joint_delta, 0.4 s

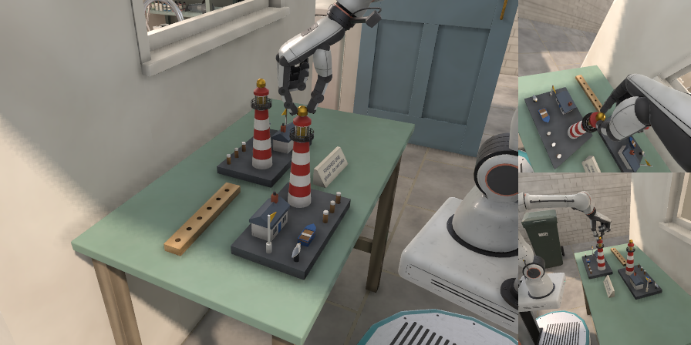R joints -13 -19 114 4 64 -55, 466 179 287, -2 0 -100, 74 68 -2, 7, tips 19 47 176, 23 87 178, 9 63 99, -14 59 88, -31 58 79. Torso joints 410. Base. Camera -68 939 666, 57 -64 -51, -76 -65 -2

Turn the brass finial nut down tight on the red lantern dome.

R500499501500500501506t499496500i502503500m500500500r500500500l501500500 B500500500
